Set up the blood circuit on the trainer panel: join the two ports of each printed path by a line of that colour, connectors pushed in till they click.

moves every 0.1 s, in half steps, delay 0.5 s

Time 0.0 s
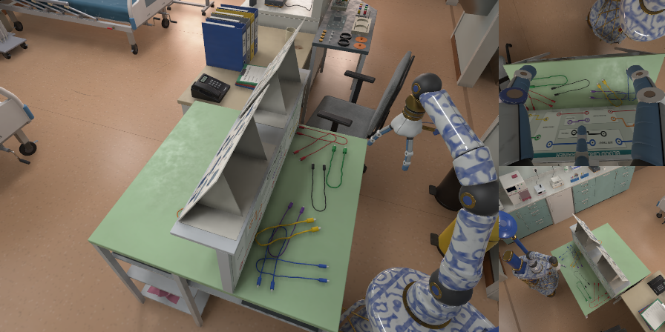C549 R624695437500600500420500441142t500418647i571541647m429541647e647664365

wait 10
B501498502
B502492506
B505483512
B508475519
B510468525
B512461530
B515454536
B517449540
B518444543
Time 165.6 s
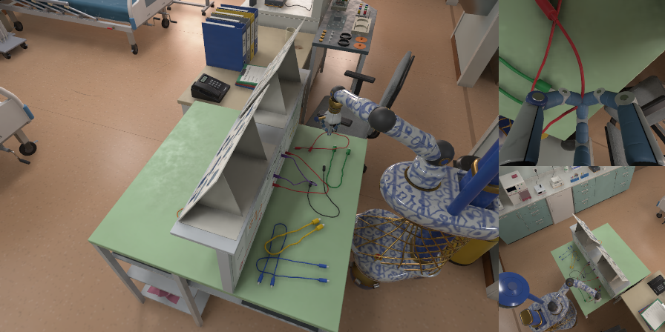C549 R605788556501600499523500597000t500492633i507505634m495504632e628701483

Rt500496499i502500497m496502499
Rt500491499i508504498m491505500
Rt500490501i509505500m490505501
Rt500492501i508505501m491504501
Rt500497501i504502501m496502501
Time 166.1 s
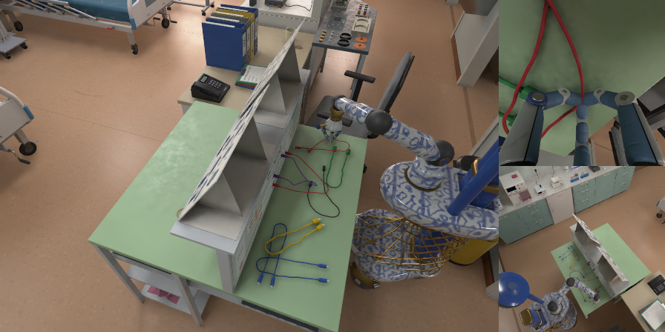C549 R608799555500600500525500597000t500492633i507505634m495504632e626705483

hold
Rt500499500i502501500m498501500
Rt500493500i507504500m494504500
Rt500487501i511506500m489506500
Rt500488501i511506501m489506501
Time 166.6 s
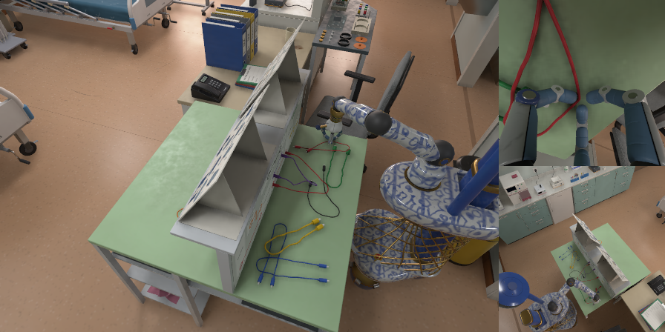C549 R609800555500600500526500597019t500482633i515509633m485509632e626705483

hold
hold
hold
hold
hold
hold
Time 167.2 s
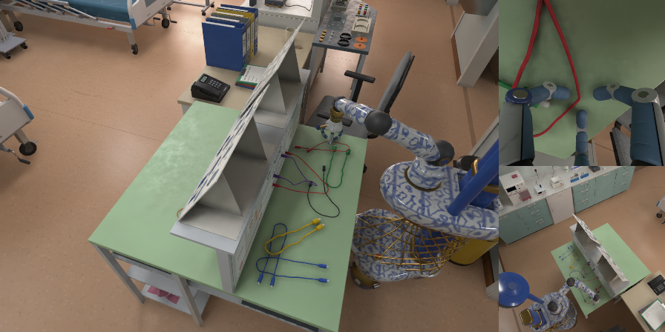C549 R609800555500600500525500597042t500470634i525514633m475514633e626705483

hold
R500496500
R500492500
R500488500e506488501
R500482500
R500470500
R500458500
R501446498
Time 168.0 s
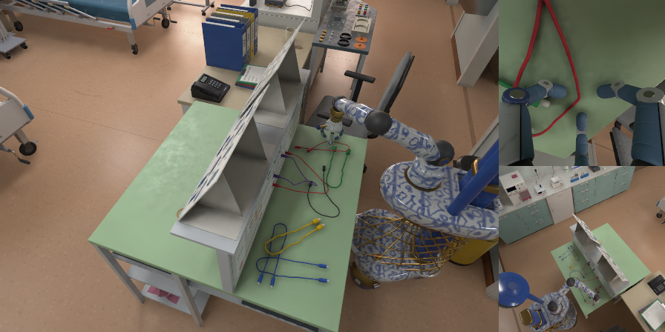C549 R609800555500600500526500597049t500467634i528516634m472516634e626705483

R500438500
R500438500
R500446500
R500468500
hold
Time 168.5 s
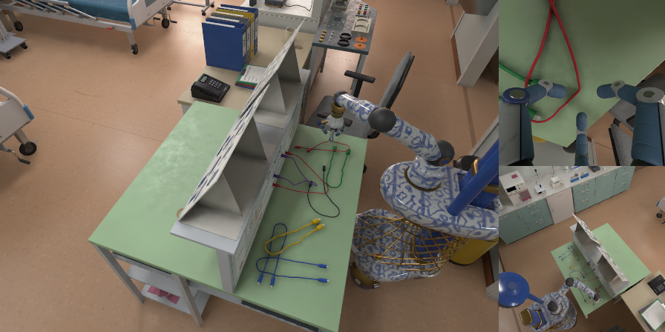C549 R609790555500600500526500597049t500467634i528516634m472516634e629700482

hold
hold
R496500495502494504500t500506499i495498499m505498499
R491498492504490505500t500511499i491495499m510495499
R486498489508486507500t500511499i490495499m510495499
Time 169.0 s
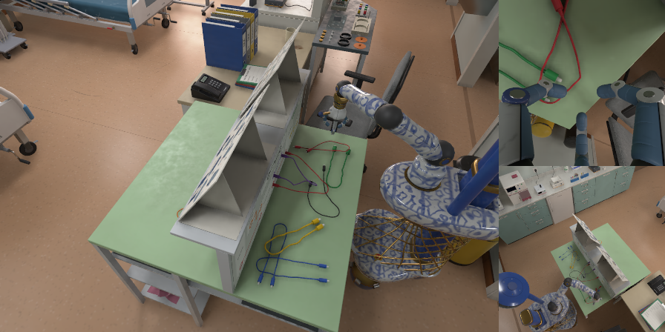C549 R609778555500600500525500597049t500467634i528516634m472516634e632695480

R481498489508482510500i495497499m505497499
R477496484509478512500t500505500i495497500m505497500
R474496482510474515500t500501499i498499499m502498499
R470496480510472515500t500502498i496497497m505497497
R470496480510470515500t500498500i500499500m500499500
R472496481509470517500t500501499i497498499m503498499
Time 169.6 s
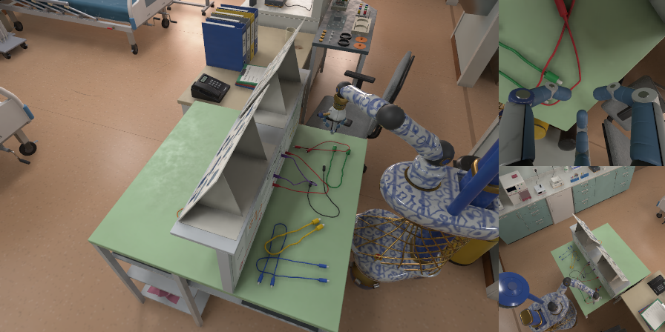C549 R606778554497600503519497598033t500476633i521513633m479513633e633694478

R472496481508472519500t500500501i500500502m500500502
R472496481507472520500t500502499i498499499m502499499
R471496483505472519500t500501501i501501501m499501501
R473496484505472519500
R473496484503472518500t500500501
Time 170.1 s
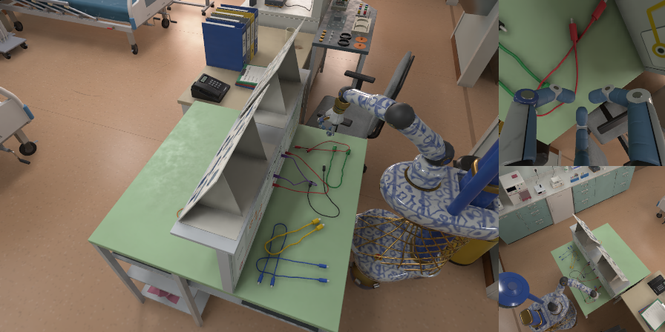C549 R598777549482598509494490599022t500480632i517509631m484509631e638688473

R477496484502476515500e503498507
R479498488502480513500e490508497
R483498490500484512500e489510498
R488498493499488509500e493506503
Re496502502
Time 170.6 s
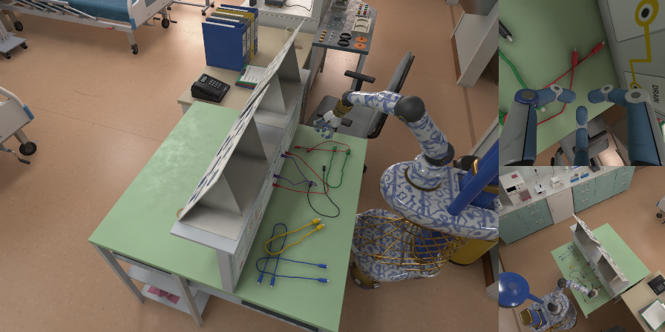C549 R590776544462592507470480594021t500481632i516509632m484509632e645681474

R498500499499498502500
hold
hold
R494504499500506500500
R487512499501512503500
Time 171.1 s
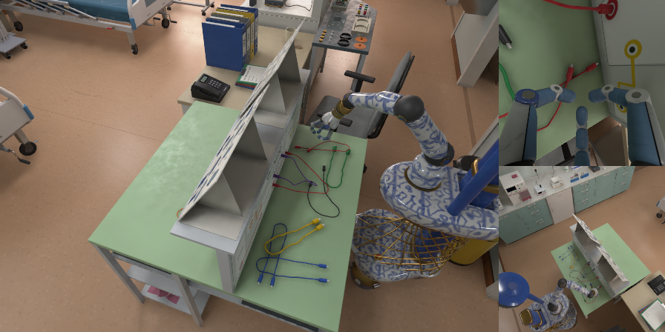C549 R584776540451587500457475587022t500481633i517510632m484509632e644682475

R479518499501518503500
R475522499501522503500
R469528498501528505500
R464532497501532505500
R462540501502532504500
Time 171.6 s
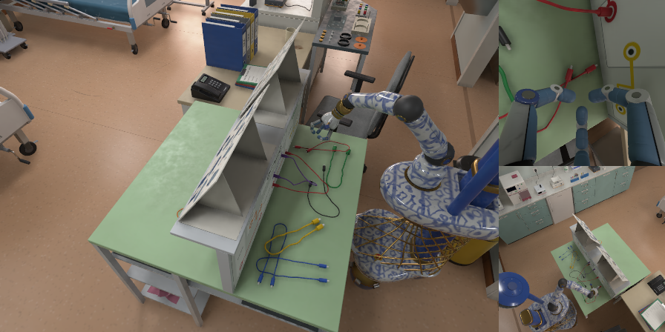C549 R584776540450587500458475587022t500481633i517510632m484509632e643682475

R464546502502528504500e466548471
R473544502502522504500e465554472
R482538503501514503500e472546481
R491524504e485524493
hold
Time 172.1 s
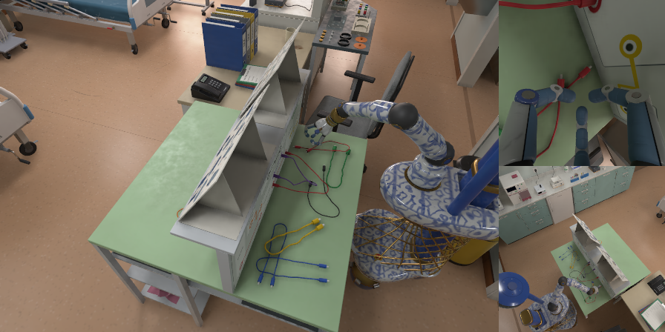C549 R576783540448585512480474594022t500481633i517510632m484509632e639687470

R500500500
hold
hold
R497502501
R494504499
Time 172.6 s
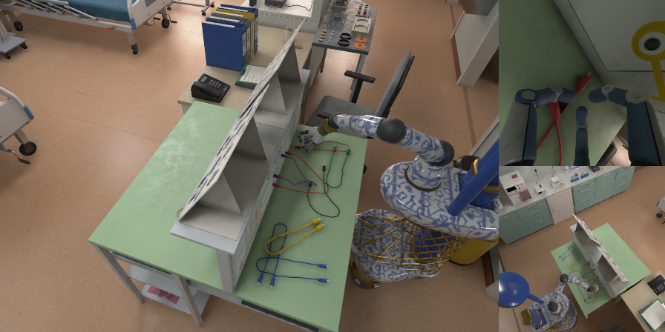C549 R569794541450584522497473596022t500481633i517510632m484509632e631699465

R491506499
R491506499
R494506499
R498506499
R500506500
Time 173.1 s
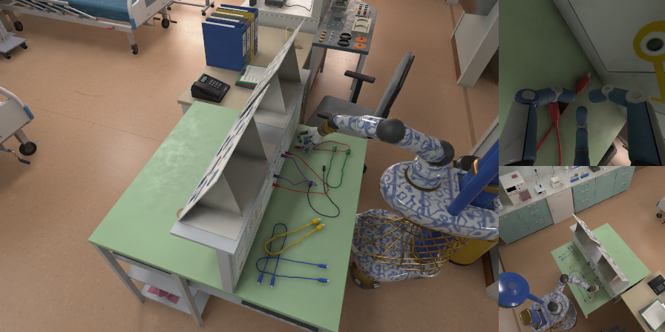C549 R569794541450584522497473596022t500481633i517510632m484509632e631699465

R500506500
R498506499
R500504500
R500504500
R500506500
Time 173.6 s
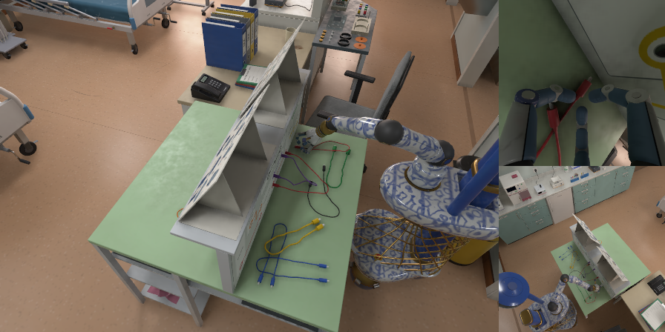C549 R567796541450584522497473596022t500481633i517510632m484509632e630701465

R500506500
R500504500e495512490
R500504500500502500500e493518484
R500506500t500503500i498499500m502499500e494518487
R502506501t500505500i496498500m504498500e495512492
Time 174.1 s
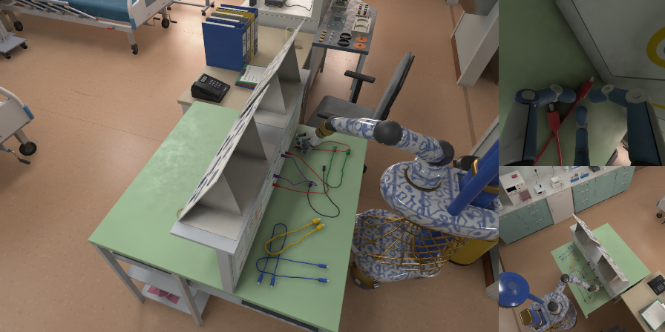C549 R567798540450584522497473596022t500481633i517510632m484509632e629702465

R500506500t500505500
R500500500t500504500i496497500m504498500
Rt500504500i501500500m504497500
Rt500504500i501500500m504497500
Rt500504500i501501500m504497500
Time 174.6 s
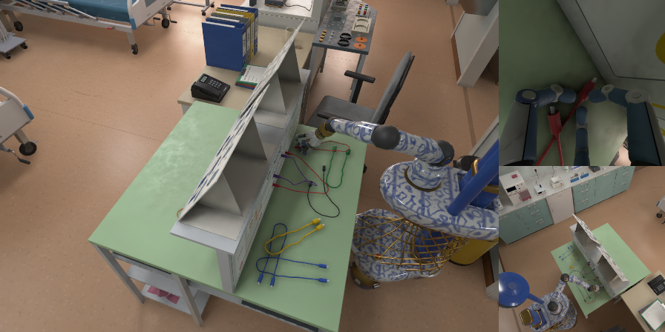C549 R567799540450584522497473596020t500483633i516509633m484509632e627706463

Rt500504500m505497500
Rt500505500m505498500
Rt500499500m505497499
Rm506496498
Rt500503498i498499499m504497497
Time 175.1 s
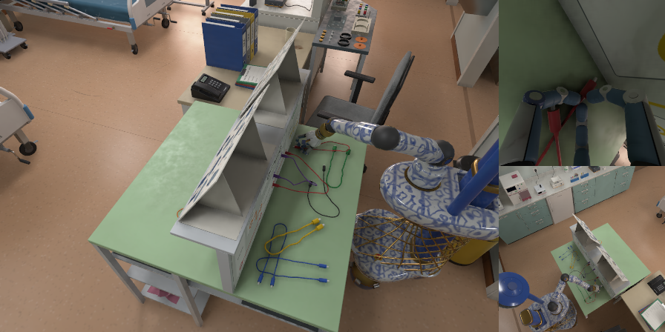C549 R567799540450584522497473596010t500490633i515508633m490506633e627706463

Rt500506497i495497497m506497495
Rt500507497
hold
R500498500i499499500m504496496
R500490500t500504498i501500501
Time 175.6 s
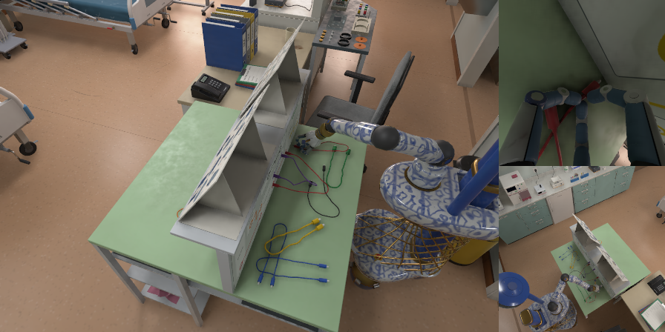C549 R567799540450584522497473596007t500490633i515509633m493504634e627706462

R500484500
R500482500
R500480500
R500476500
R502476501
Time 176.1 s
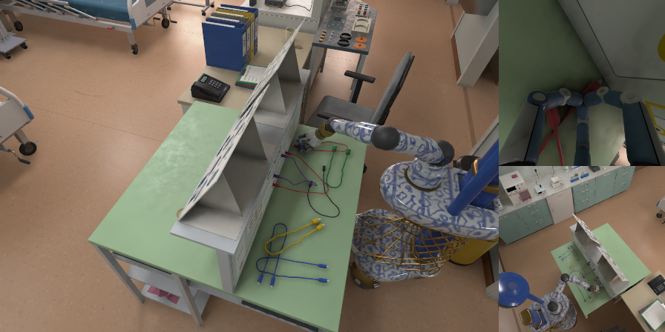C549 R567799540450584522497473596003t500493633i510506630m493506634e627706462

R502484501
R500496500
hold
hold
hold
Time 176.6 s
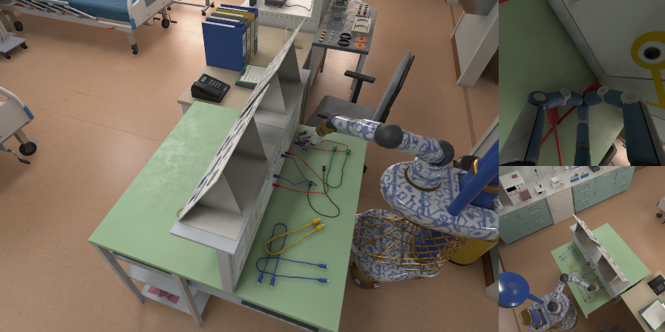C549 R567793540450584522497473596003t500493633i511506631m493506634e629703462

R505478499t500504497i499500500m505495496
R508456498502500501500t500506496i496498498m508493494
R512442496t500507495i495497497m509492492
R512438496499498502500t500509493i493496495m511491490
R516432496t500508495i497498498m510492492
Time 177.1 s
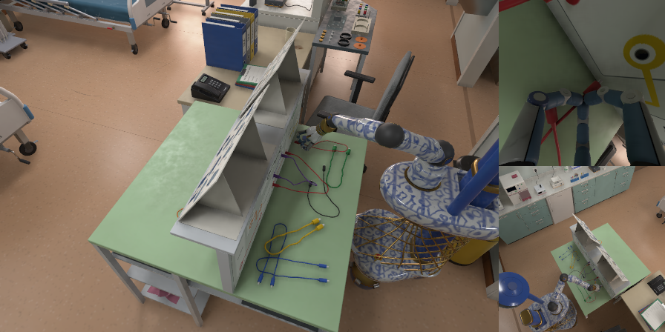C549 R567792540450584522497473596003t500493633i511506631m493506634e630702462

R520428493502500501500
R521428492502500504500t500508494i496498498m511491491
R525428494t500510493i494497496m513490489
R527430493501498503500t500511491i493496494m515489487
R527432490501498503500t500512490i491495493m516488485
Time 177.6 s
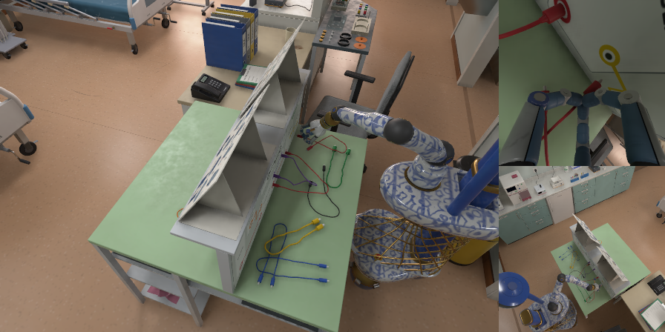C549 R570777540449583522497472596000t500493633i508504629m494506634e637693459

R527432490501498503500t500514489i490494491m518487483
R526432492502498504500t500515488i489493490m519486481
R523432493
R523432493502498501500
R521432492501498503500
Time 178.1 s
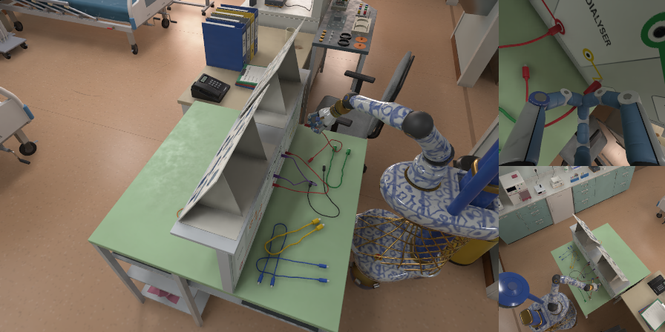C549 R577757537446581523497471596000t500494633i507504629m494506634e649682455

R520432491501500503500
R518434490501500503500
R518434490501498503500
R521434489501498503500e522498483
R520436486502498504500
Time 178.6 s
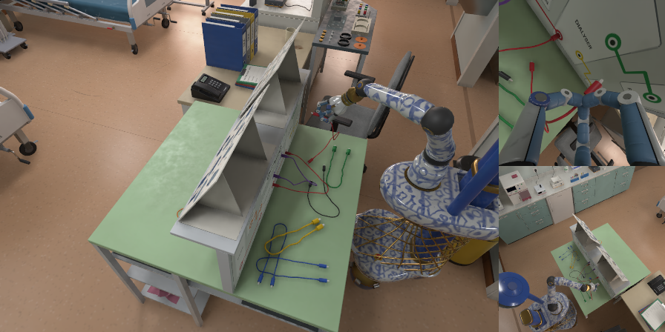C549 R584740535443579523496469595000t500495633i507504629m494507634e658676452

R518438485
R520438486
R521440485501500503500e514500485
R520440482501498503500e514502485
R519440481501498503500e513500489
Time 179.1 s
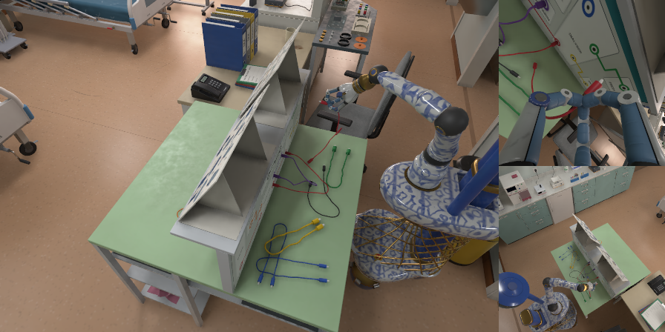C549 R590720532440577524496468595000t500495633i507504629m494507634e668674447

R519440484e512498491
R519442481501498503500e511498493
R519444481
R517444480
R516444481501498503500
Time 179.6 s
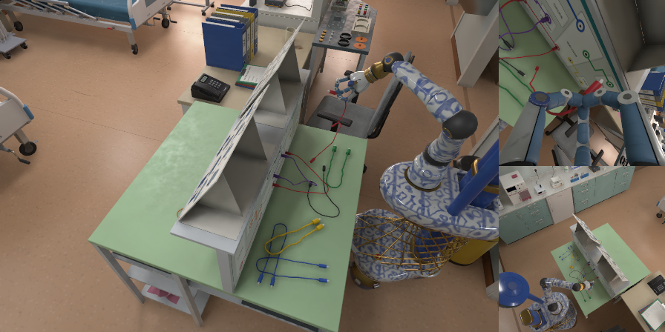C549 R595704528439575524496467594000t500495633i507504629m494507634e672673444

R517446482
R519446481501500503500e505498499
R517446480501500503500e504500500
R516446481501498503500e509496505
R517446482e509492508
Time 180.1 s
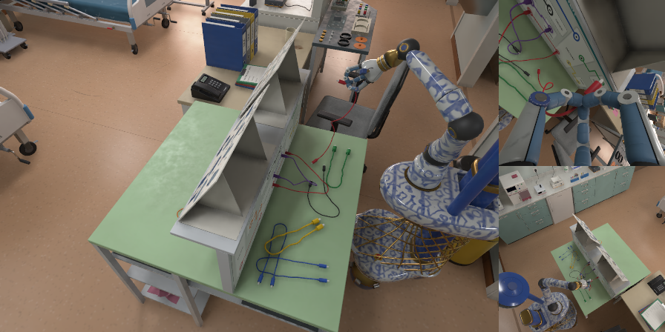C549 R600686522437574524496466594000t500495633i507504629m494507634e676672442

R517446482501498503500e508492510
R516448481
R516450481
R515454486
R513458487501498503500
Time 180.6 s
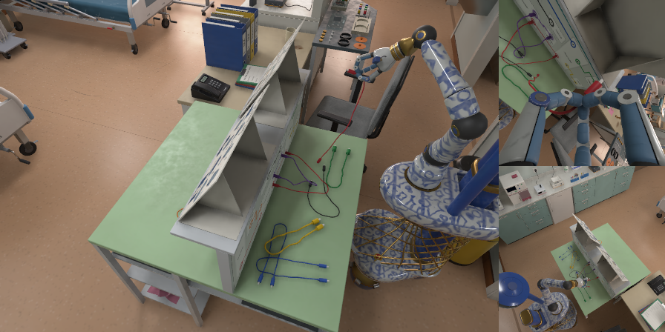C549 R605673517435572524496465594000t500495633i507504629m494507634e678672442

R507476492
hold
R500500500
hold
hold
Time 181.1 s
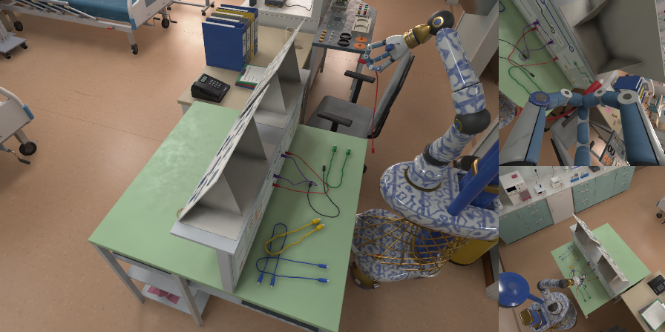C549 R609659512434571524496465593000t500495633i507504629m494507634e680670445

hold
hold
hold
hold
hold
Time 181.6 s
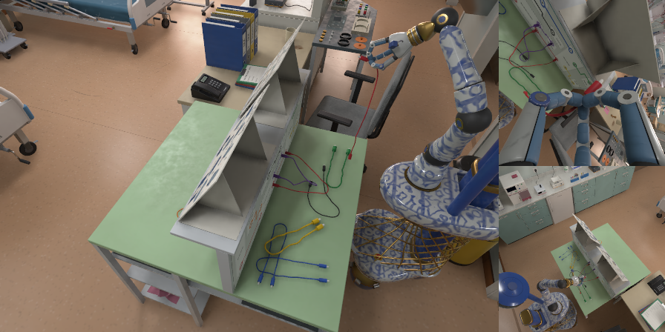C549 R610657512433570523495465593000t500495633i507504629m494507634e681669446

Re529490506
R500498500e552482515
Re551482519
Re549486520
Re545488522
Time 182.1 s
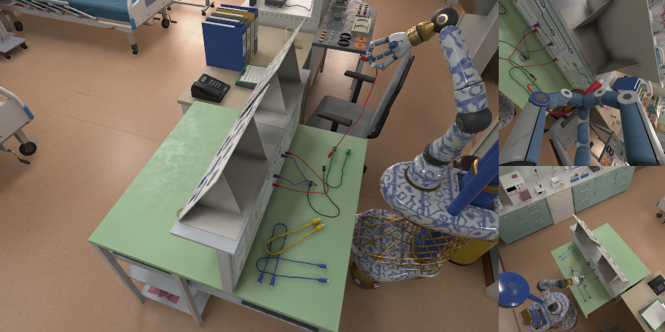C549 R610657512433570523495465593000t500495633i507504629m494507634e681669446

Re543488526
Re540490526
Re532492524
hold
hold
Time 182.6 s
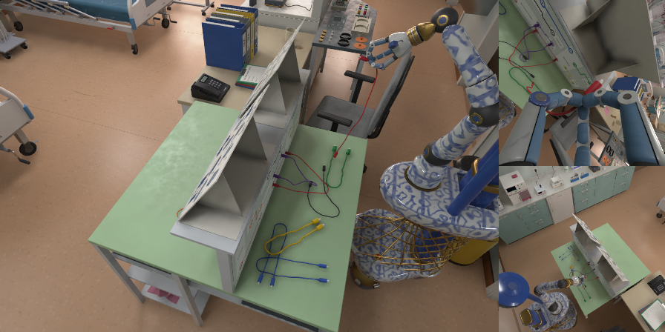C549 R610657511433571523495465593000t500495633i507504629m494507634e692665450

R500500500
hold
hold
hold
hold
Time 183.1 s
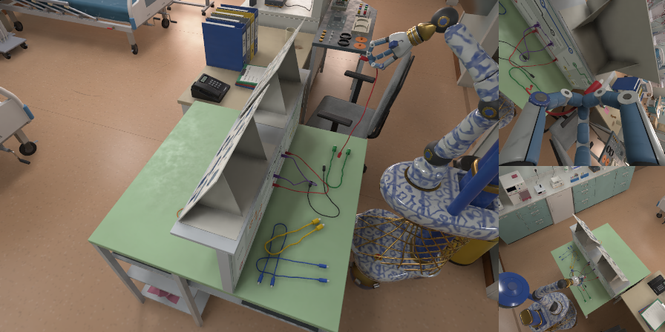C549 R610657512433570524495464593000t500495633i507504629m494507634e701663456

hold
hold
hold
hold
hold
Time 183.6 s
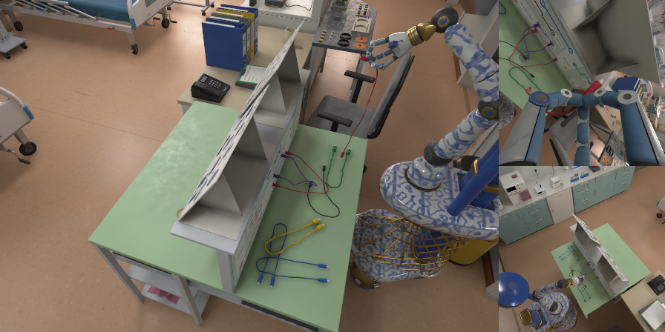C549 R610657512433571524495464593000t500495633i507504629m494507634e701663456

hold
hold
hold
hold
hold
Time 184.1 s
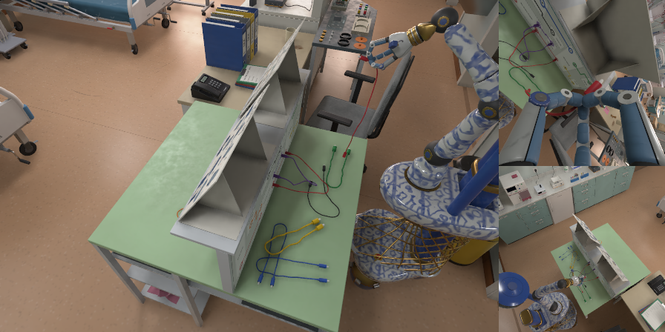C549 R610657512433571524495464593000t500495633i507504629m494507634e701663456

hold
hold
hold
hold
hold
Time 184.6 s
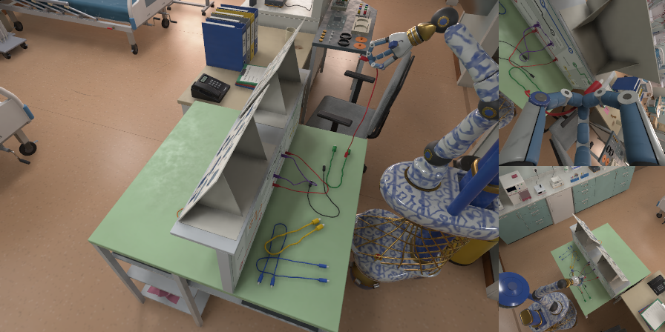C549 R610657512433571524495464593000t500495633i507504629m494507634e701663456

hold
hold
hold
hold
hold
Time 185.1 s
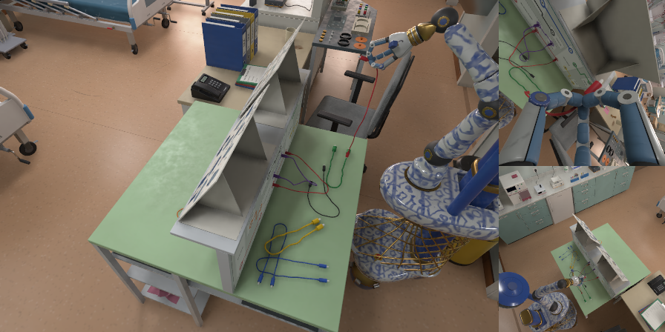C549 R610657512433571524495464593000t500495633i507504629m494507634e701663456

hold
hold
hold
hold
hold
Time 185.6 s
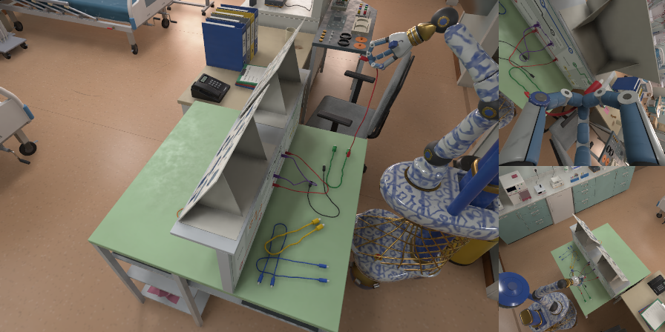C549 R610657512433571524495464593000t500495633i507504629m494507634e701663456

hold
hold
hold
hold
hold
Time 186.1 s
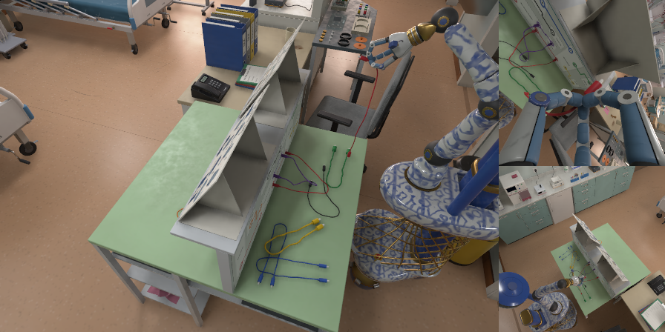C549 R610657512433571524495464593000t500495633i507504629m494507634e701663456

hold
hold
hold
hold
B500503500
